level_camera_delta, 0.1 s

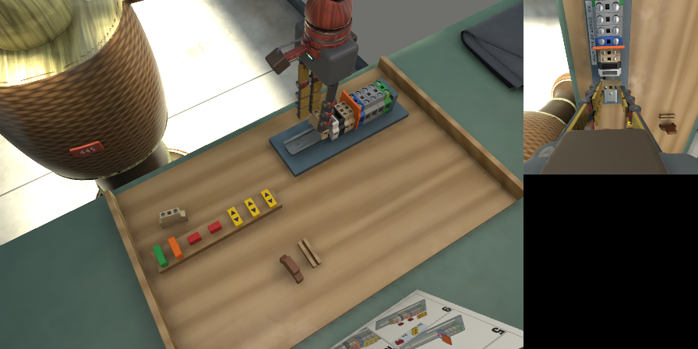R 72 539 432, -1 100 0, 51 0 -86, 33. Camera 644, -4 87 50, 100 5 0

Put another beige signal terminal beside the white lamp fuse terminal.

R502506501500501499490
